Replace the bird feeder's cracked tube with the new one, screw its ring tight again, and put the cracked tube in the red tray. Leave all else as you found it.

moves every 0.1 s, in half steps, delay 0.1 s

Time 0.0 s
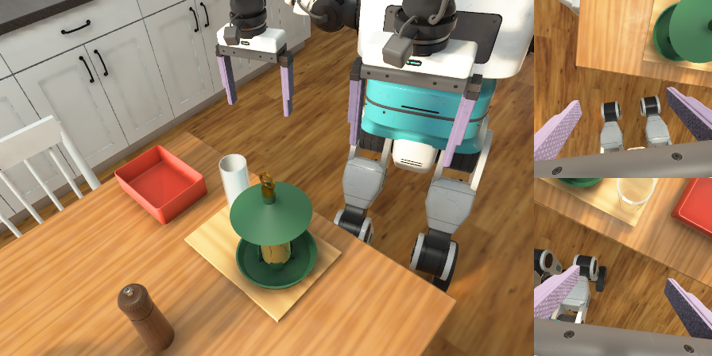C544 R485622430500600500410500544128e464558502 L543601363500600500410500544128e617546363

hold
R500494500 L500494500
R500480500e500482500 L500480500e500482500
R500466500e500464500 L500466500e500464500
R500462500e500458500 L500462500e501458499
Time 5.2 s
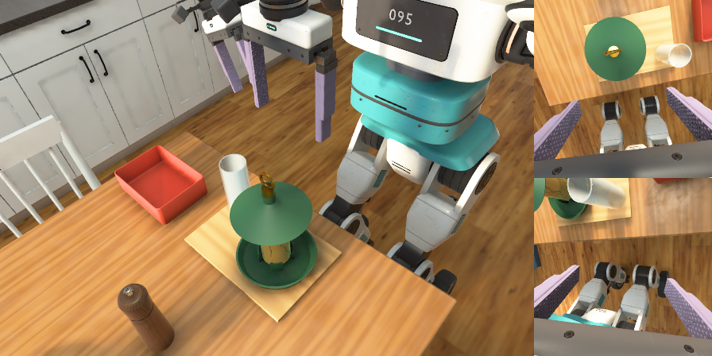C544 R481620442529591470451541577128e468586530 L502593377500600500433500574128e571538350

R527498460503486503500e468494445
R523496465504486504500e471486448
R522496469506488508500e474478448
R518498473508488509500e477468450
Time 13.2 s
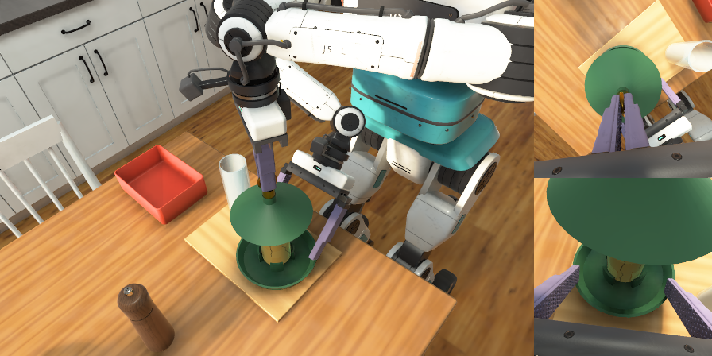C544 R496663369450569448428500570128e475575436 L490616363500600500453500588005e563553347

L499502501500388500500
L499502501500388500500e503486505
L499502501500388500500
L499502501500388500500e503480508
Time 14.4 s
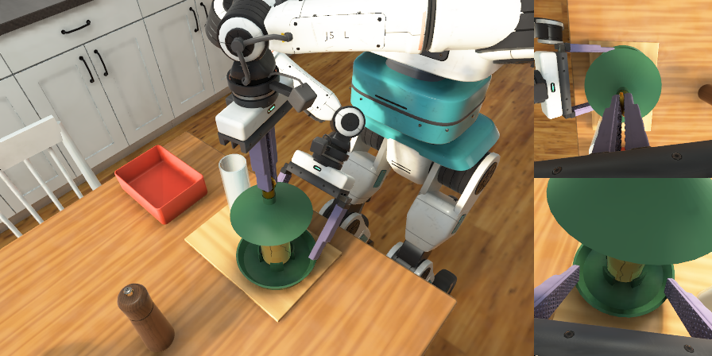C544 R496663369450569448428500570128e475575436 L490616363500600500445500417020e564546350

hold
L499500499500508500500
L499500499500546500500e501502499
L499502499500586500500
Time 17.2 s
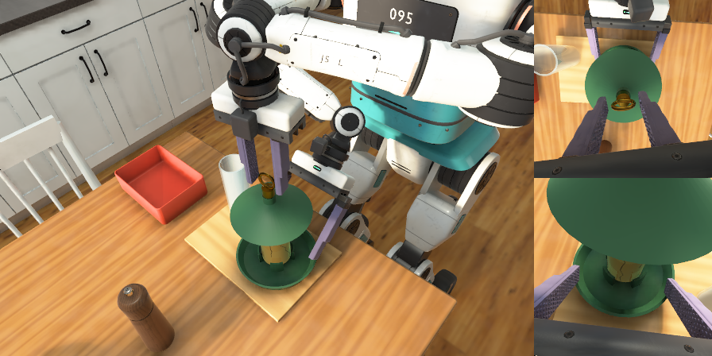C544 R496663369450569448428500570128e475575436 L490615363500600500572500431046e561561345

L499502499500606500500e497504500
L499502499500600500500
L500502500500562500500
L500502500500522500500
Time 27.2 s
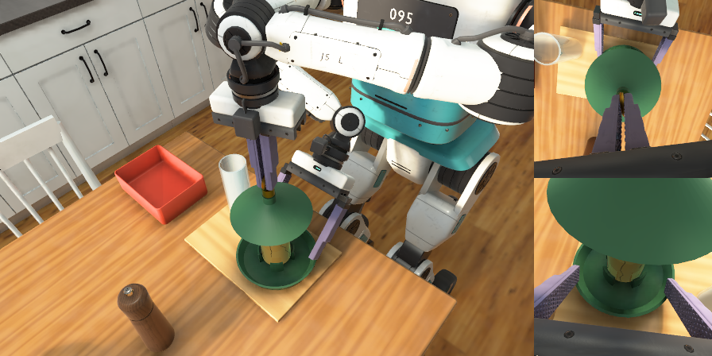C544 R496663369450569448428500570128e475575436 L490615363500600500597500478005e561560345

L499502499500392500500e504490501
L499502499500392500500
L500502500500392500500
L500502500500392500500e503488503
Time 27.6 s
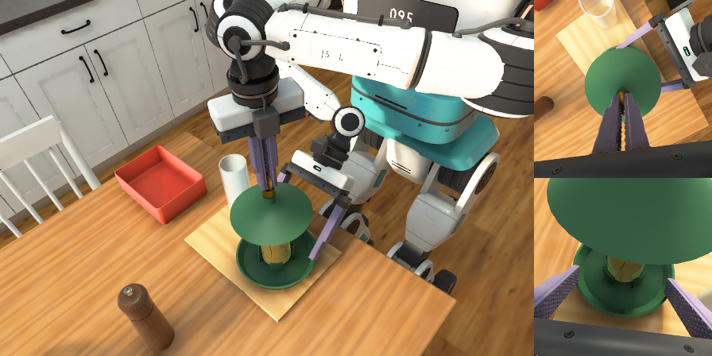C544 R496663369450569448428500570128e475575436 L490615363500600500583500555005e562559345

L500500500500392500500
L500500500500392500500
L500500500500394500500e503488503
L500500500500394500500
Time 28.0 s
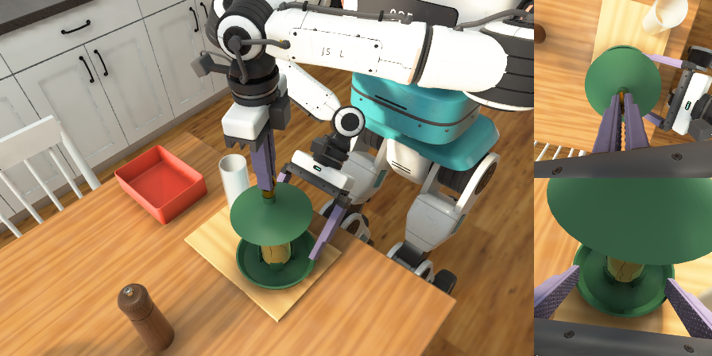C544 R496663369450569448428500570128e475575436 L490615363500600500518500598005e562556346

L500500500500392500500
L500500500500392500500e502486504
L499500501500392500500
L499500501500392500500
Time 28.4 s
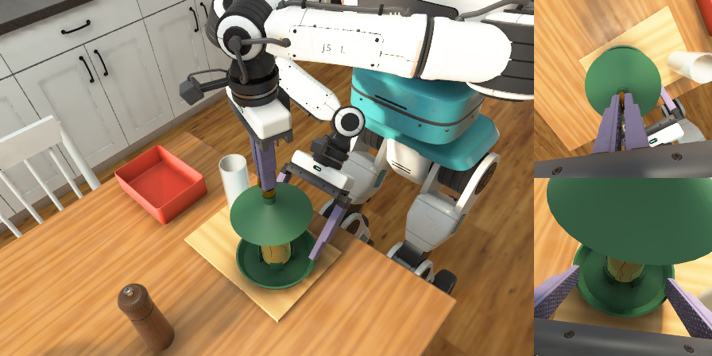C544 R496663369450569448428500570128e475575436 L490615363500600500441500581005e563554347

L500500500500392500500e503484505
L500500500500392500500
L499500501500394500500
L499500501500394500500e502484507
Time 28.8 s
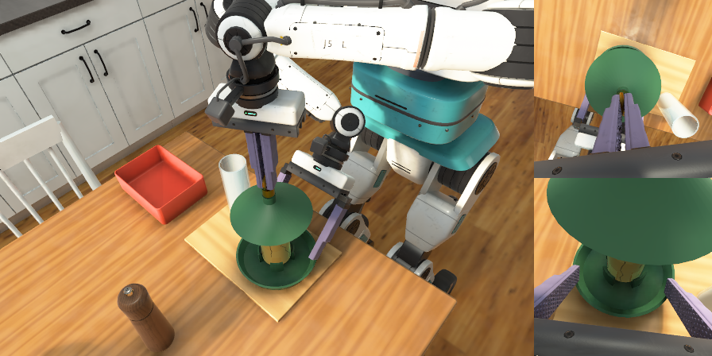C544 R496663369450569448428500570128e475575436 L490615363500600500401500513005e563551348

L499500501500392500500
L499500501500392500500e503482508
L499500501500392500500
L499500501500400500540
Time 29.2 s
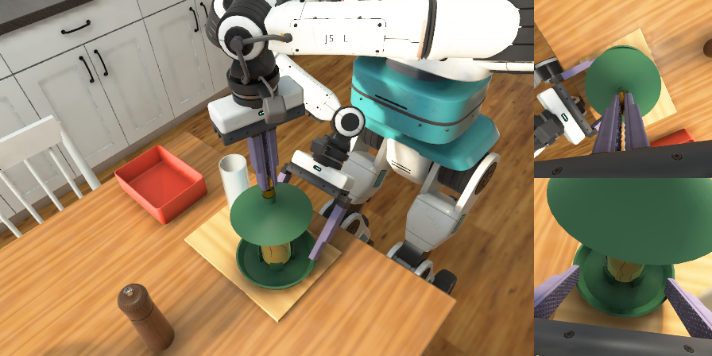C544 R496663369450569448428500570128e475575436 L490615363500600500416500445005e564548349

L499500501500438500540e501486508
L499500501500478500540
L499500499500496500531
hold
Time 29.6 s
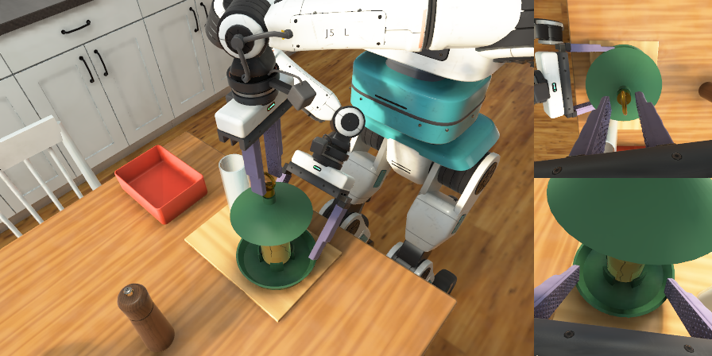C544 R496663369450569448428500570128e475575436 L490615364500600500443500418045e564546350

hold
L499502499500508500500
L499502499500546500500
L499502499500586500500
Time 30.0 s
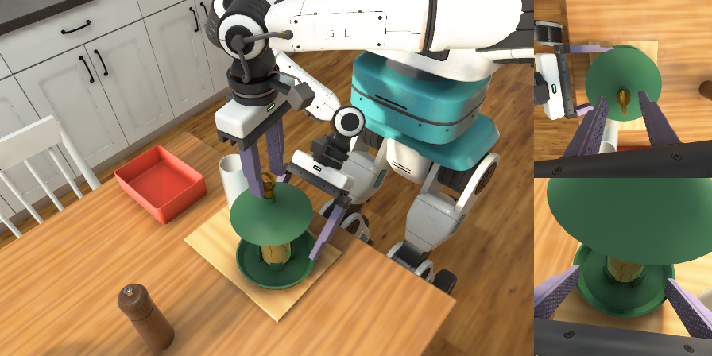C544 R496663369450569448428500570128e475575436 L490615363500600500432500427046e564547350

L500502497500604500500e498512493
L499502499500608500500
L499500499500608500500
L499500499500606500500
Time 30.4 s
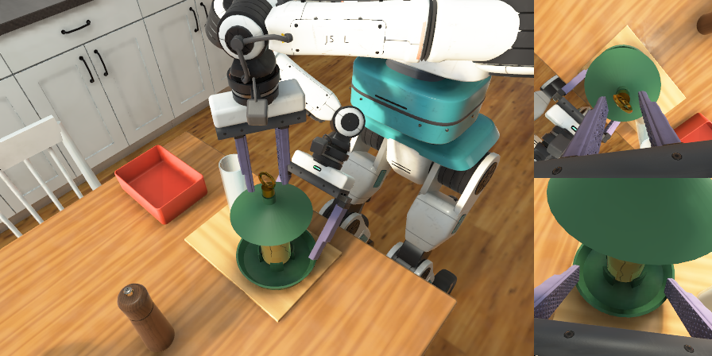C544 R496663369450569448428500570128e475575436 L490615363500600500400500498046e563550348

L499502499500606500500e498512496
L499502499499608499500
L499502499499608499500
L499502499500608500500e498510496
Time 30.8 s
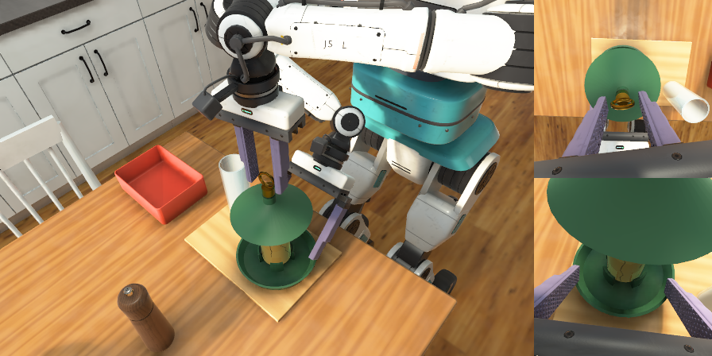C544 R496663369450569448428500570128e475575436 L490615363500600500429500571046e563554347

L500502497500608500500
L499502499500608500500
L500502500500606500500e496512496
L499500499500606500500
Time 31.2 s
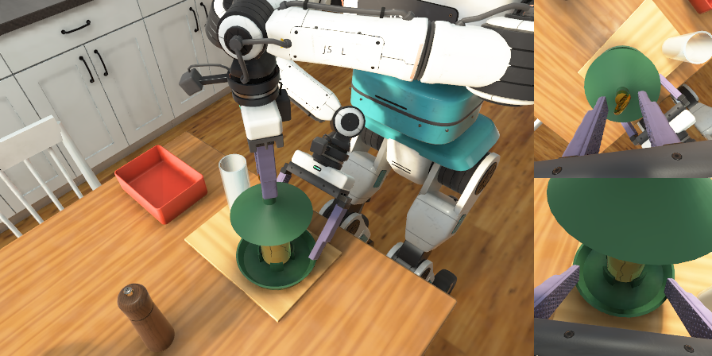C544 R496663369450569448428500570128e475575436 L490615363500600500502500600046e563556346

L499502499500608500500e499506499
L499502499499608499500
L499500499499608499500
L499502499500608500500
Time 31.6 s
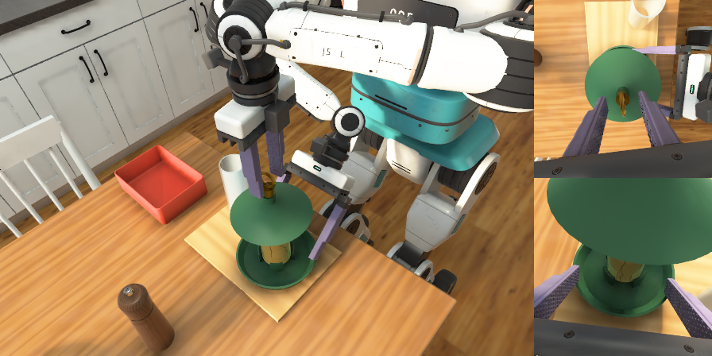C544 R496663369450569448428500570128e475575436 L490615363500600500574500567046e562558346

L499502499500606500500e499506499
L499502499500606500500
L499500499500608500500
L499502499500608500500e499506499
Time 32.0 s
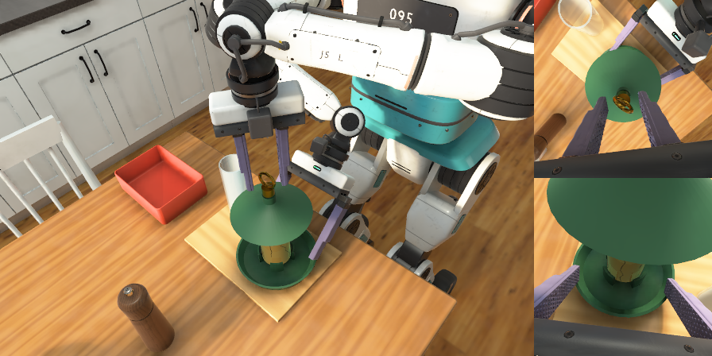C544 R496663369450569448428500570128e475575436 L490615363500600500600500493046e561560345

L499502499500608500500
L499502499500608500500
L499502499500608500500e501504499
L499502499500608500500
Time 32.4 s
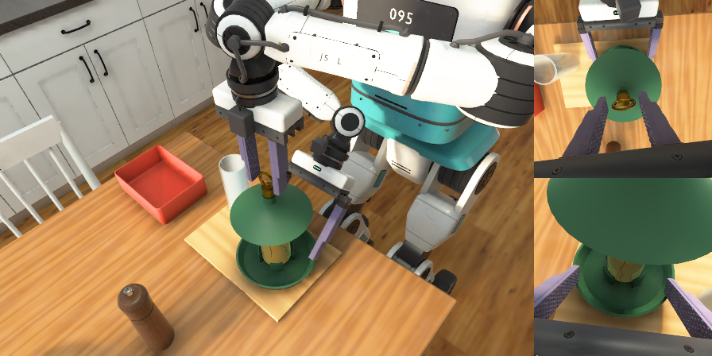C544 R496663369450569448428500570128e475575436 L490615363500600500563500423046e561561345

L500500497500606500500
L499502499500600500500
L499502499500562500500e500500500
L500502500500522500500
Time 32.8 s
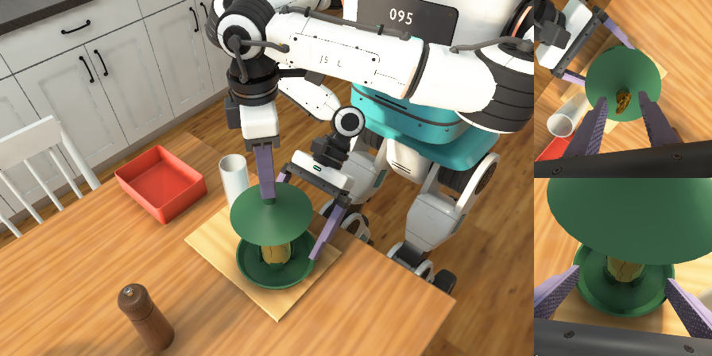C544 R496663369450569448428500570128e475575436 L490615363500600500502500400046e561563345

hold
L499502499501500499460
L499502499501500499460
L499502499500500500460
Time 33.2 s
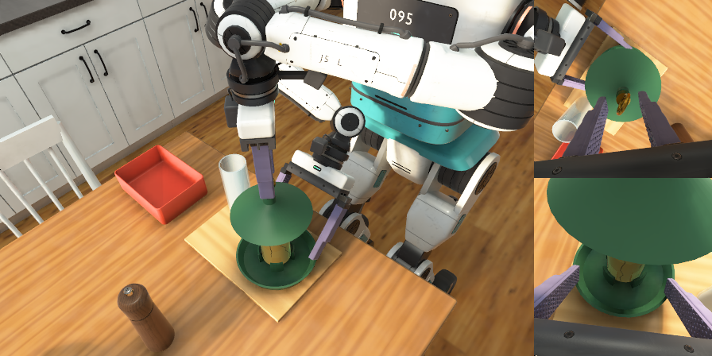C544 R496663369450569448428500570128e475575436 L490615363500600500500500400036e561563345

L499502499500500500463
hold
hold
hold
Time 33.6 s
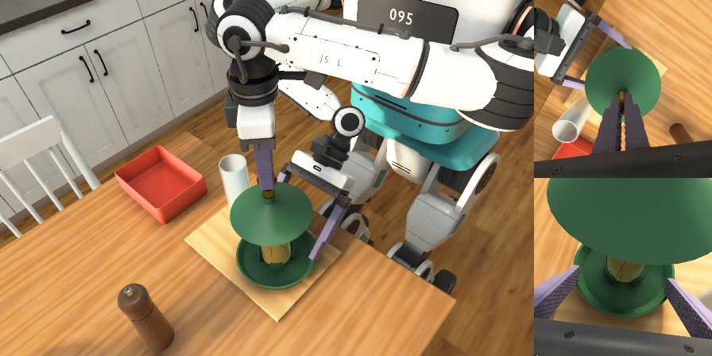C544 R496663369450569448428500570128e475575436 L490615363500600500500500400005e561563345

hold
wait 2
L497502500500454500500
L497502500500410500500
L497502500500392500500e501492501
